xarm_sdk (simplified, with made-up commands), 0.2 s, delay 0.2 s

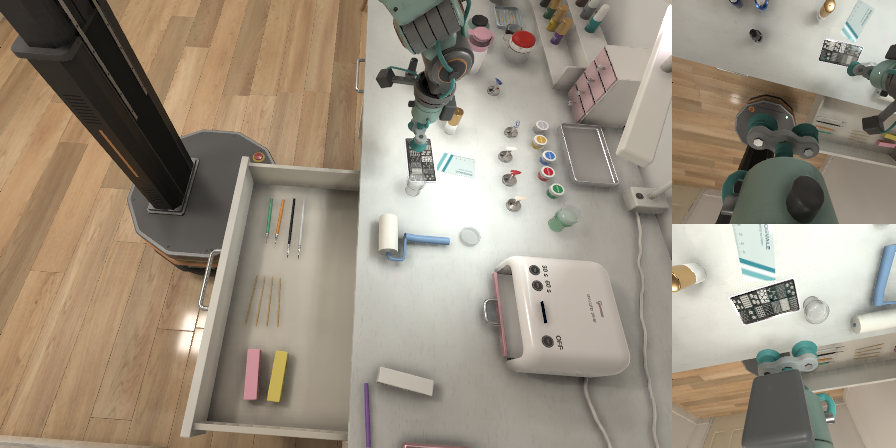R 642 -199 222, -1 0 -100, 5 -100 0, 40. L 551 -29 402, 0 0 -100, 0 -100 0, 40. Camera 493 -694 797, 0 44 -90, 100 7 3
right.set_servo_cartesian([642.1, -199.3, 221.6, 179.8, 0.5, 3.0])
right.set_gripper_position(850)
left.set_servo_cartesian([551.2, -29.0, 401.7, -180.0, 0.0, 0.0])
left.set_gripper_position(850)

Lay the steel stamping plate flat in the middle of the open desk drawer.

right.set_servo_cartesian([677.4, -176.6, 204.3, 179.7, 0.0, 3.2])
left.set_servo_cartesian([551.0, -29.0, 401.9, -180.0, 0.0, -0.1])
